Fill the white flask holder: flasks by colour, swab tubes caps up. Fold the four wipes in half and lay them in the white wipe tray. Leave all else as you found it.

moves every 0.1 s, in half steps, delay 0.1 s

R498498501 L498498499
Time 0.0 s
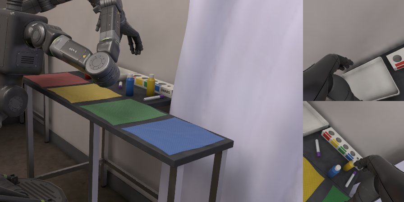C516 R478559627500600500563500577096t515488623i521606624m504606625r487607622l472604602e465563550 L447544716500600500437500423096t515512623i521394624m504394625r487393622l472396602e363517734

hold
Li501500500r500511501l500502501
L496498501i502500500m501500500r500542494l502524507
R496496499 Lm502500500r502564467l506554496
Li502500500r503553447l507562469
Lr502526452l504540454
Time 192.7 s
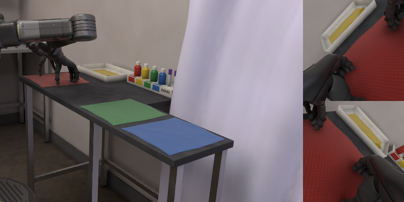C516 R403607680501600501560499580071t515504624i521589625m504589625r488590622l472591608e439534604 L373607717501600501413501451071t515496625i521410625m504411625r487410621l473411609e290563755

Rm500501500
Rt501501501 Lm500499501
hold
Lt501499499
hold
Rt501501500
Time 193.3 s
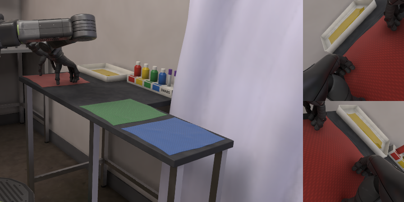C516 R403607680501600500560500580070t515504625i521589625m504589625r488590622l472591608e439534604 L373607717501600501413501451071t515496624i521410625m504411625r487410621l473411609e290563755

hold
R499504498501500502500m500501500 Lm500498501
Lt501498501
hold
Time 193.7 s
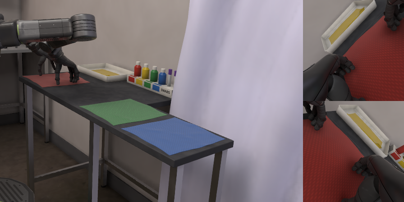C516 R403607680500600500560500580070t515504625i521589625m504589625r488590622l472591608e439534603 L373607717501600501413502451071t515497624i521410625m504411625r487410621l473411609e290563755

L498504499499500502500
Rm501501501
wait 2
Rt501505500i500494500m500495501r500494500l500494501 Lt500494500i500506500m500505500r500506500l499503500
Rt500511500i500489500m500489500r500489500l500489501 L500504500t500489500i500511500m500511500r500511500l499509500
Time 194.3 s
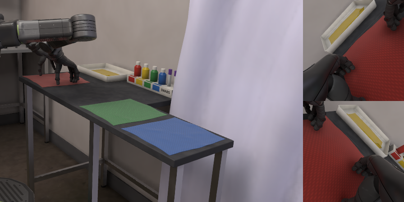C516 R403607680500600500560500580070t515504624i521589625m504589625r488590622l472591608e439534603 L373607717501600501413501452070t515496624i521410625m504410625r487410621l473411609e290563755

Rt500512500i500488500m500488500r500488500l500489500 Lt500488500i500512500m500512500r500512500l499509500
Rt500511500i500488500m500499500r500488500 Lt500488500i500512500m500501500r500512500
Rt500499500i500488500m500503500r500488500l500493499 L497506497t500489500i500512500m500497500r500512500l500506499
Rt500501500i500499500m500498500r500497500l500498500 Lt500489500i500511500r500510500l500510499
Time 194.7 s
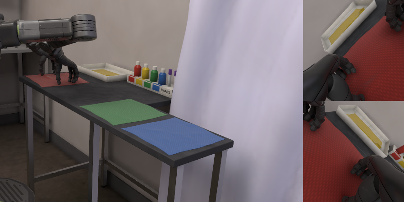C516 R403607680500600501560499580056t515510625i521577625m504584626r488578622l473579609e439534603 L373607717501600501413501452055t515488625i521423625m504415626r487423622l472421610e290563755

Rt501507500i500499500m500494500r500499500l500498500 Lt501497500i501500500m500504500r500499500l500502500
Rt501514499i500498499m500492500l500499500 Lt501491499i500503499m500507500r500497500l500499500
Rt501516498i500495499m500492499 L500504500t502485497i500507498m500510499r500497500l500498500
Rt501516498i500494499m500492499r500498500l500498500
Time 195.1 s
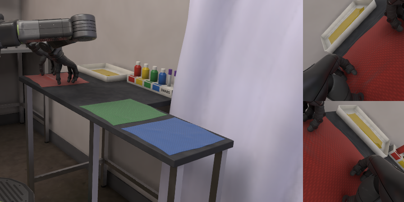C516 R403607680500600500560500580051t515512625i521572625m504584625r488573622l473576609e439534603 L373607717500600501413501451050t514486625i521429625m504414626r487428622l472426609e290563755

Rt501513498i500494499m500490499r500496500l500496500 L498504499t501488498i500506499m500510499r500503500l500503500
Ri500494499r500495500l500495500 Lt500493499i500505499m500508499r500505500l500504500
Rt501509499m500492500r500495500l500495500 L495504497m500508500l500504500
Rt500506499i500496500m500492500r500495500l500495500 Lt500496500i500504500m500508500r500504500l500504500
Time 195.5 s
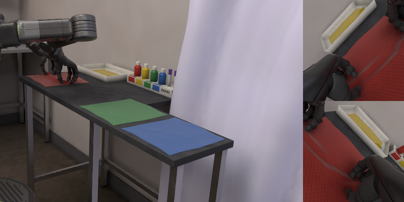C516 R403608680500600501560500580029t516527623i521565624m504577625r488570622l472572609e439534603 L374607717501600501413501452027t516470622i521437624m504420625r487430622l472428609e290563755

Rt500505499i500496500m500492499r500496500l500496500 Lt500496500i500503500m500508500r500503500l500503500
Rt500504499i500496500m500492499r500496500l500496500 Li500503500r500503500l500503500
Rt500504499i500496499m500492499r500496500l500496500 Lt500496499i500504499m500508499r500504500l500504500
Rt499494503i500506502m500501501r500502500l500502500 Lt500496499i500504500m500508499r500504500
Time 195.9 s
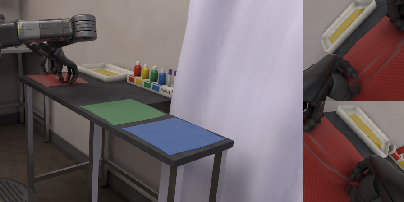C516 R403608680500600501560499580018t516534622i521560624m504572625r488564622l472566609e439535603 L374607717501600501413501452018t516465622i521441624m504424625r487434622l472432609e290563755

Rt499496502i500503501m500501500r500500499l501500500 Li500504500m500508499l501503500
Rt500502500i500499500m500499500 Lr500502500l501502500
Rt500507498i500494499m500496500r500497500l500497500 Lt500499500r500502500l500503500
Rt500505499i500495499m500497500 Lt500501501i500502500r500503500l500503500
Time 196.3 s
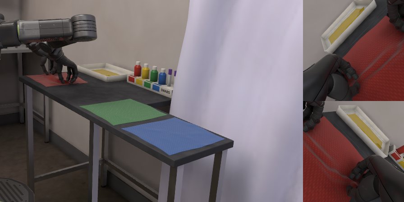C516 R403608680500600501560499580019t516533623i521562625m504572625r488564621l473566609e439534603 L373608717501600501413501452012t516464622i521443624m504431624r487438622l473436609e290563755

Rt500501500i500499500 Lt500503501i500501500
Rt500497501r500498500l500499500 Lt499504501m500501501r500502500l500502500
Rt500496502i500501501l500499500 Li500500501
Rt500495501i500502501 Lt499503501r500501500
Rt499492501i500508501m500494500r500506500l500506500 Lt500503501i500499501l500501500
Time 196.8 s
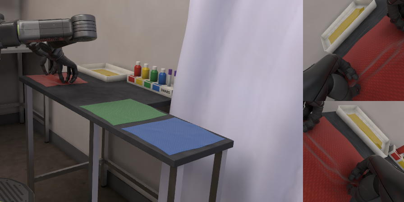C516 R403607680500600501560499580015t516535623i521558624m504571625r488561622l472563609e439534603 L373607717501600501413501451014t515467623i521443624m504433625r487441622l472440609e290563755

Rt499491501i500509500m500493500 Li500499500r500502500
Rt499492501i500508500m500492500 Ll500501500
Rt500494501i500503500
Rt500496501m500492499
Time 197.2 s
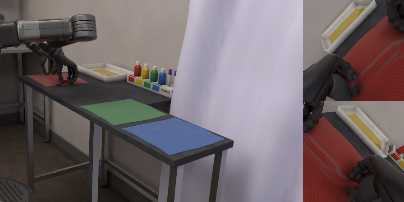C516 R403607680500600501560499580026t515527624i521567625m504570626r488566622l472569609e439534603 L373607717501600501413501451015t515468623i521444625m504433625r487443622l472441609e290563755

Ri500499500
Rm500493499
Rt501498501 Lt500502501
Rm500497499
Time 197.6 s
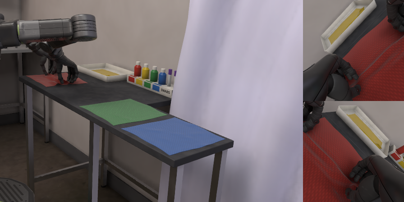C516 R403607680500600501560499580024t514527624i521567625m504564625r488567622l472569609e439534603 L373607717501600501413501451015t515468623i521443625m504433625r487444622l472441609e290563755

Rt501502500i500498500m500494499r500496500l500496500 Lt500499500i500501500m500501500
Rt501504500i500497500r500495500l500495500 Lt500495499i500503500m500503500
Rt500504500i500497500m500496500r500495500l500495500 Lt501490497i500506498m500504499
Rt500504500i500496500m500496500r500495500l500495500 Lt501488497i500507498m500505499l500501500
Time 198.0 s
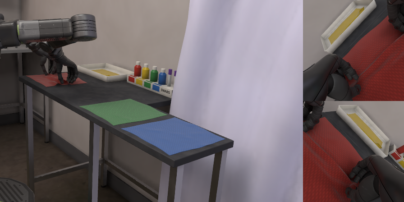C516 R403607680500600500560500580019t515529624i521565625m504559625r488564622l472566609e439534603 L373607717501600501413501451014t515467624i521444625m504434625r487444622l472441609e290563755

R499502498t500504500i500496500r500495500l500495500 Lt501490497r500501500l500502500
Rt500505500m500496500r500495500l500495500
Rt500506500i500496500m500495500r500495500l500494500 L498504499t501493498i499506499m500503500r500502500
Rt501502499i500496500m500495500r500495500l501494500 Ll500501500
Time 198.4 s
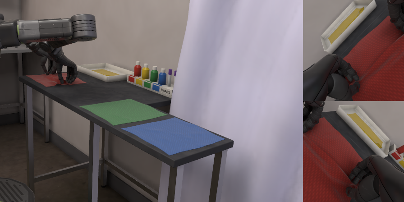C516 R403607680499600500560500580014t514530625i521561625m504556625r488558622l472560609e439534603 L373608717501600501413501451005t516462622i521446624m504438624r487444622l472443609e290563755

Rt501502499i500496500m500494499r500495500l501494500 Lt501492497
Ri500496500m500499499r500495500l501494500 Lt501491497i500507498m500502500r500502500l500502500
Ri500496500r500495500l500495500 Lt501490497
Ri500496500r500495500l500496500
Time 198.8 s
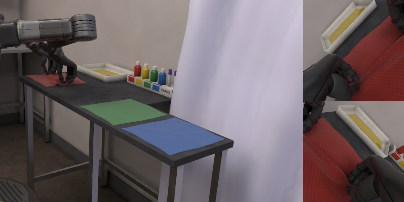C516 R403607680500600500560500580008t515532624i521556625m504553626r487552622l473553609e439534603 L374607717501600500413501451004t515463623i521447625m504440624r487446622l472444609e290563755

R499504496i500495500 Li499507498m500501500r500501500l501501500
Ri500494499 L497504497t501489497m500501500r500501500l501502500
Ri500493499
Rt500503500i500497499 Li500508497m500502499r500502500
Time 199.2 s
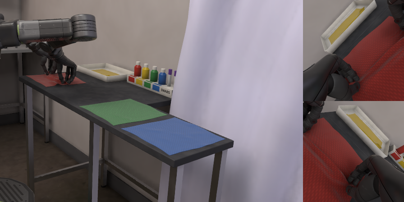C516 R403607680500600501560499580007t515532624i521554626m504554625r487547622l472549609e439534603 L374607717501600500413501451003t515462623i521448625m504441624r487448622l473446609e290563755

Rt500509498i499494498m500498499 L496504499t501488496i500509497l500501500
Rt501515496i499492497m500496499 Lm500502500
Rt501517495i499492497m500495498
Ll500501500
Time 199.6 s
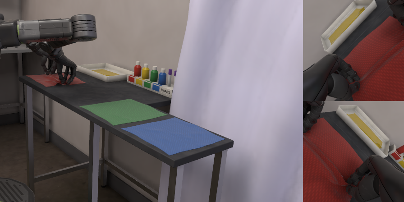C516 R403607680500600501560500580002t515534624i521549625m504553625r487547622l473549609e439534603 L373607717501600500413501451001t516462623i521447626m504443623r487449622l473447609e290563755

Rt502515495i499493497m500496499 Lt501488496i499510497r500501500
Ll500501500
Rt502515495i499492497 Lt501488496m500501500l500501500
Rt502516495 Lt501487496r500501500l500501500
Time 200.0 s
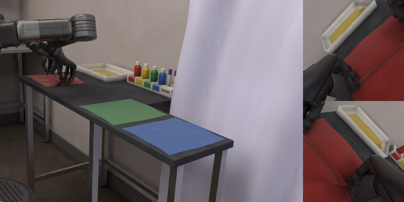C516 R403607680500600500560500580000t515535624i521549625m504551625r487547622l473549609e439534603 L373607717501600500413501451000t516461624i522448626m504444624r487450622l472448609e290563755

Li498511496l500501500
Rm501496499 Lm500501500r500501500l500501500
Lr500501500l500501500
Lt501487495m500502499r500501500
Li499512495r500501500l500501500
hold
Lm500501500
L497504497
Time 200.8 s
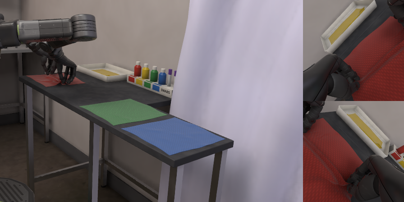C516 R403607680500600500560500580000t515535624i521549625m505550625r487547622l473549609e439534603 L373607717501600500413501451000t515460623i521447626m504445624r487452622l472450609e290563755

R499500496 L497502497t501488496
R499498496 L497498497
R499494496 L497494497
R499490496 L498492499
R499488496 L498488499
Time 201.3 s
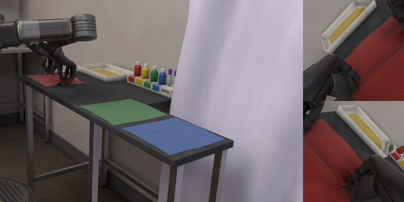C516 R403607680500600500560500580000t515536624i521549625m505550625r487547622l473549609e439534603 L373607717500600500413500451000t515459623i522446626m504445624r487452622l472451609e290563755

R499486498 L498486499
R499486498 L499484498
R499486498 L500484500
R499486498 L500486500
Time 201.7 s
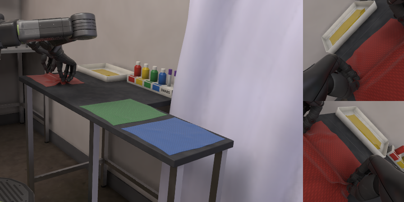C516 R403605680500600500560500580000t515536624i521549625m505550625r487547622l473549609e439533602 L373605716500600500413500451000t515459623i522446626m504445624r487452622l472451609e291562755

R499486498 L498486499
R499486498 L498486499
R499486498 L498486499
R499488498 L500490500
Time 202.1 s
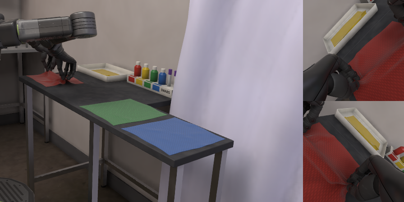C516 R403602680500600500560500580000t515536624i521549625m505550625r487547622l473549609e438531602 L373602716500600500413500451000t515459623i522446626m504445624r487452622l472451609e291561756

R499492498 L500492500
R499494498 L500492500
hold
R499496498
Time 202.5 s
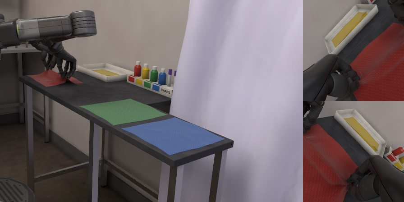C516 R403600680500600500560500580000t515536624i521549625m505550625r487547622l473549609e438530601 L373600717500600500413500451000t515459623i522446626m504445624r487452622l472451609e291560756

hold
Rt502516495
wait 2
R499496498i499491496 L498496499
R499492498m500496498 L498492499
R499488498 L498486499
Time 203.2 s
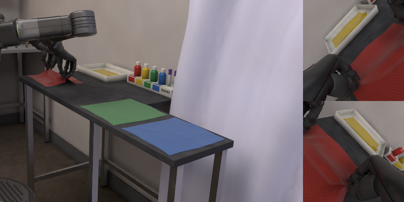C516 R403600680500600500560500580000t515536624i522549625m505550625r487547622l473549609e438530601 L373600716500600500413500451000t515459623i522446626m504445624r487452622l472451609e291560756

R499482498 L499482498
R500476500 L499476498
R500470500499500498500e497478497 L499472498502500499500
R499466498e493472498 L499466498
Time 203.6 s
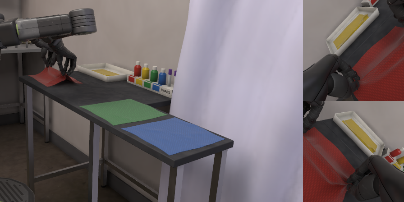C516 R403596680500600500560500580000t515536624i522549625m504550625r487547622l473549609e438528601 L373596716500600500413500451000t515459623i522446626m504445624r487452622l472451609e292558756

R498464499 L499464498
R500462500502500499500 L499462498
R500464500 L497464497
R502462499 L499462498
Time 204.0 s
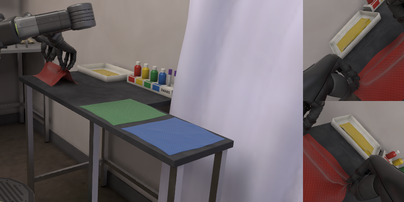C516 R403589680501600501560499580000t515536624i522549625m504550625r487547622l473549609e437523600 L373589716500600501413501451000t515459623i522446626m504445624r487452622l472451609e293555756

R502462499499500498500 L501462498501500498500
R502464501501500498500 L502464499
R505464503501500498500 L504464501501500498500
R508464506503500497500 L507466504501500498500e508478500
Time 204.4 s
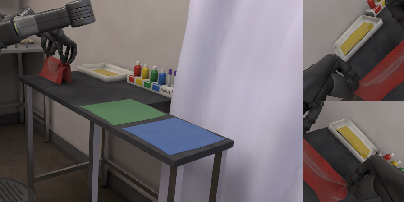C516 R404582680502600501560498580000t515536624i522549625m504550625r487547622l473549609e436520598 L374582716502600502413502451000t515459623i522446626m504445624r487452622l472451609e295551757

R510466508503500497500 L512466505503502497500
R515468509503500495500e494482493 L512468507503502497500
R517468508503500495500 L515468509503500497500
R515470510503500495500 L515470509505500495500
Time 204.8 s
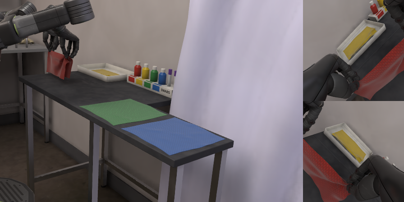C516 R407575682504600503560495580000t515536624i522549625m504550625r487547622l473549609e435517596 L376575718504600503412505452000t515459623i522446626m504445624r487452622l472451609e296548757

R518472512505500497500 L517470510505500495500
R518472512505500495500 L517474510505500495500
R519472509505500495500 L517472510505500495500
R517474510505500495500 L515472509505500495500
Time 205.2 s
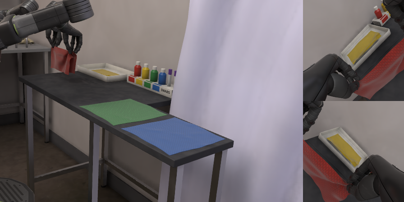C516 R411570685508600506560491580000t515536624i522549625m504550625r487547622l473549609e435515595 L380570720507600507413509452000t515459623i522446626m504445624r487452622l472451609e298546757

R515478509 L515476509503500495500
R512480507503500497500 L512482507503500497500
R510484506 L508484506
R507488502501500498500 L505488503501500498500
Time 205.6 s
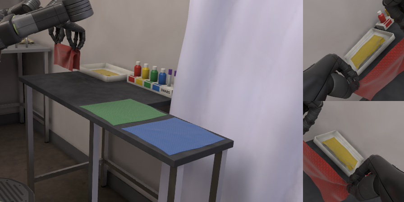C516 R414566687510599508560487579000t515536624i522549625m504550625r487547622l473549609e434514595 L383566722510599509413513452000t515459623i522446626m504445624r487452622l472451609e300544756

R502492501 L502492501
hold
hold
hold
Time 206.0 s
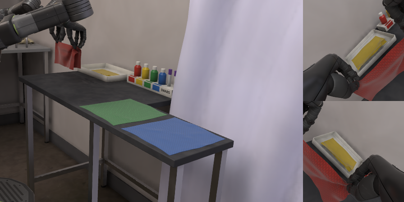C516 R415565688511599509559487579000t515536624i522549625m504550625r487547622l473549609e434514595 L384565723511599509413514453000t515459623i522446626m504445624r487452622l472451609e300543756

R499498498
hold
hold
hold
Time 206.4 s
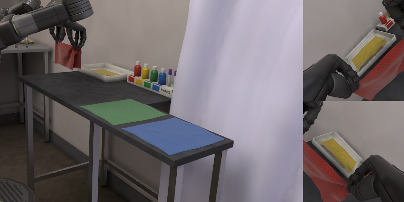C516 R415565688511599509559487579000t515536624i522549625m504550625r487547622l473549609e434514595 L384565723511599509413514453000t515459623i522446626m504445624r487452622l472451609e300543756

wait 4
R502498501502500499500 L502496501502500499500
R508498506501500498500 L507496504
R516498512503500497500 L515498510503500497500
R523498517505500495500e499500504 L524500519505500495500e503500497
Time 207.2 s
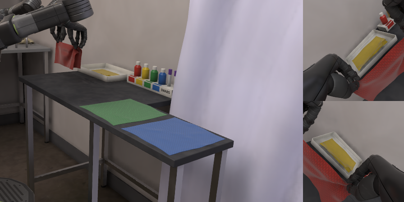C516 R416565689511599509559486579000t515536624i522549625m504550625r487547622l473549609e434514595 L385564724511599510413514453000t515459623i522446626m504445624r487452622l472451609e301543756

R533498524506500492500 L532500527506500492500e505500497
R539498531508500492500 L539498531506500492500
R547500537508500492500 L547500537508500490500
R552498540510500489500 L552498540510500489500
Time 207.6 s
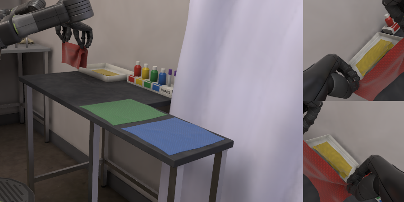C516 R424565695516598514559479578000t515536624i522549625m504550625r487547622l473549609e435515596 L393565730516598514414520453000t515459623i522446626m504445624r487452622l472451609e302544756

R552498542510500489500 L552500542510500489500
R552500540510500489500e503512518 L552498542510500489500
R552500540510500489500e503512518 L552498542509500487500
R552498540511500489500e502514522 L552498540509500487500
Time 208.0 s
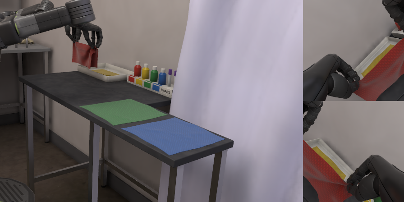C516 R435565704523595520557471577000t515536624i522549625m504550625r487547622l473549609e435518600 L404565739522595520416529455000t515459623i522446626m504445624r487452622l472451609e305546755

R552498542511500489500e504516522 L552502540510500489500
R554500541510500489500 L552500542510500489500
R552500540510500489500 L552500542509500487500e521506492
R552502540511500489500 L551502543509500487500
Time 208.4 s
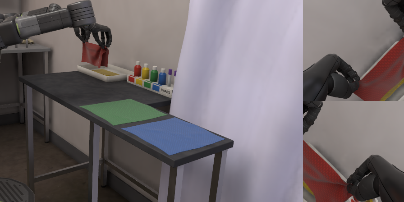C516 R447565713530592526554461575000t515536624i522549625m504550625r487547622l473549609e436521604 L416565748529592526418538457000t515459623i522446626m504445624r487452622l472451609e309548754

R552504540511500487500 L551504543511500487500
R550508541511500487500 L551508543511500487500
R551510543511500487500e499528529 L551510543511498487500
R551512543513500486500e498530532 L551512543511498487500
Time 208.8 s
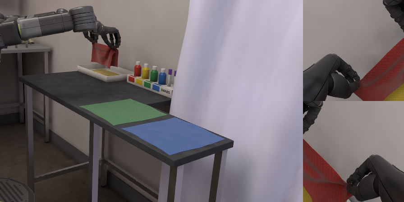C516 R458566722537587532550452572000t515536624i522549625m504550625r487547622l473549609e436526609 L427567758537587533422548460000t515459623i522447626m504445624r487452622l472451609e314551752

R551514543513500486500e497536536 L549516543510500485500
R548514541513500486500e495538536 L549516543512500484500
R546516540511500489500 L546518540511500487500
R543514536511500489500 L541514537511500487500
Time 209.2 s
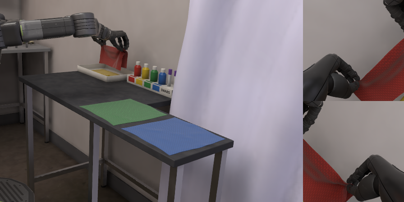C516 R469570732545580539545442568000t515536624i522549625m504550625r487547622l473549609e435533616 L438570767544581539427558464000t515459623i522447626m504445624r487452622l472451609e319555749

R534512528510500489500 L532512529510500489500
R526510520508500492500 L524510521506500492500
R516504514507500494500 L516504514505500495500
R510500508 L508500508503500495500
